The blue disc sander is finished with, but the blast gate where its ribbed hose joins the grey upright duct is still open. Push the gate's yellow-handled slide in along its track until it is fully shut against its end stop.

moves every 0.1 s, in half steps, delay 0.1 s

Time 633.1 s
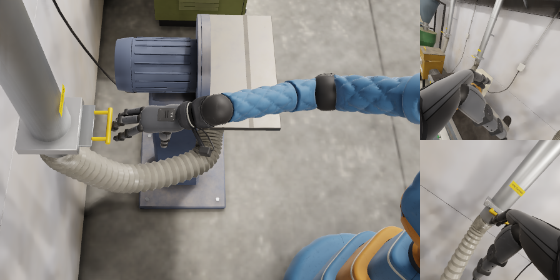C564 R470780382458591501409458503096t517487622i529606623m506616622r482608621e586764410 L606711254422549538546504589096t517513622i529394624m506393625r482393621e697739215

R597464501m500485505
R584462500m500485505
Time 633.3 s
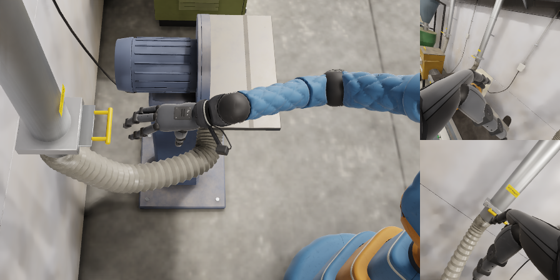C564 R482776382458591501409458502096t517487622i529606623m506623619r482607621e592765415 L607710255422549538546504589096t517513622i529394624m506393625r482393621e697739215

R566462500m500491503
R548468501m500496501
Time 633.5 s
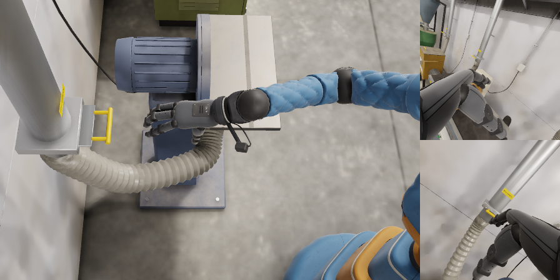C564 R491772382458591501409458502096t517487622i529606623m506611623r482607621e598767417 L608710255422549538546504589096t517513622i529394624m506393625r482393621e697739215

R533474500
R518486500
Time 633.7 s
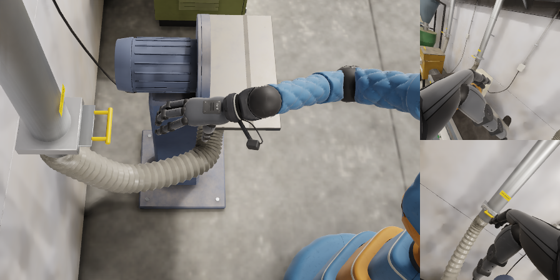C564 R496768382458591501409458502096t517487622i529606623m506608624r482607621e600767419 L607710255422549538546504589096t517513622i529394624m506393625r482393621e697739215

R511494502
R506496501
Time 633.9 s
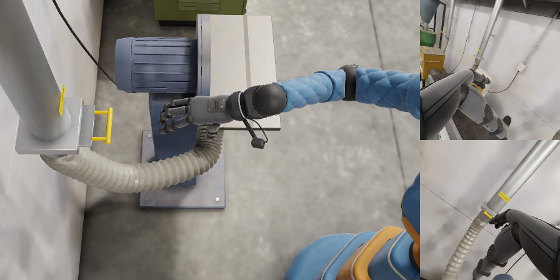C564 R498767382458591501409458502096t517487622i529606623m506607624r482607621e600767419 L607710255422549538546504589096t517513622i529394624m506393625r482393621e697739215

hold
hold
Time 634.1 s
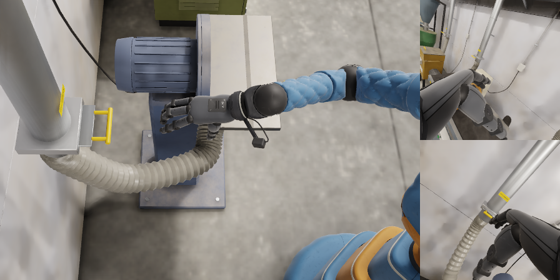C564 R498767382459591501409459502096t517487622i529606623m506607624r482607621e601767419 L607710255422549538546504589096t517513622i529394624m506393625r482393621e697739215

hold
hold
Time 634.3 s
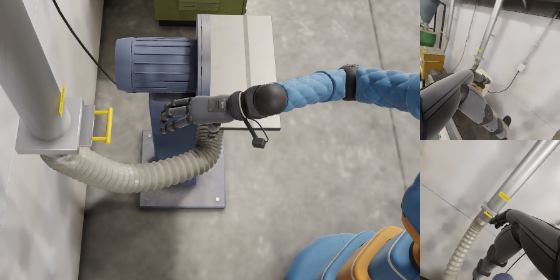C564 R498767382459591501409459502096t517487622i529606623m506607624r482607621e601767419 L607710255422549538546504589096t517513622i529394624m506393625r482393621e697739215

hold
hold
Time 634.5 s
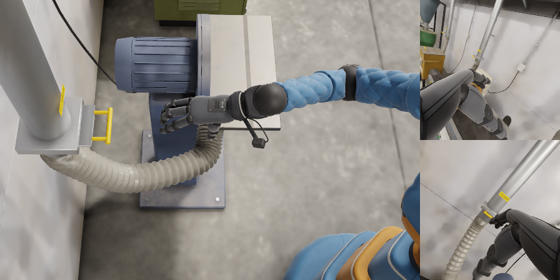C564 R498767382459591501409459502096t517487622i529606623m506607624r482607621e601767419 L607710255422549538546504589096t517513622i529394624m506393625r482393621e697739215

hold
hold
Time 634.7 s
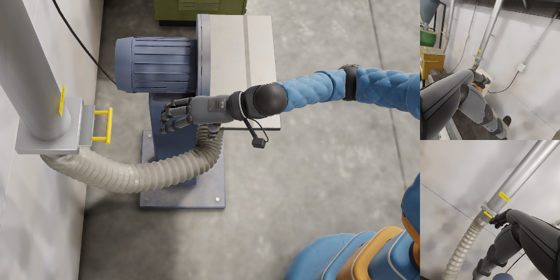C564 R498767382459591501409459502096t517487622i529606623m506607624r482607621e601767419 L607710255422549538546504589096t517513622i529394624m506393625r482393621e697739215

done
